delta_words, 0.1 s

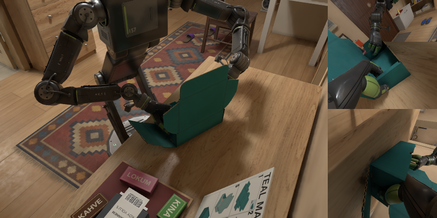R 4 714 670, 41 48 -78, 79 24 56, 0, tips 16 41 123, 19 54 125, 8 51 124, -10 43 56, -22 42 51. L 181 708 813, -11 99 -12, 83 15 53, 7, tips 17 -32 125, 24 -54 124, 5 -54 123, -10 -45 57, -22 -42 51. Base. Camera 752, -2 67 75, 100 3 0

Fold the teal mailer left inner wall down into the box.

R right 1 down 1 near 1 tipaway 0t503530484i501484493m497488493r500500499l500500500 L down 24 away 2 tipaway 2 ccw 1 tipleft 1 open 2t499499499i500498500m500498500r500500501l500500500
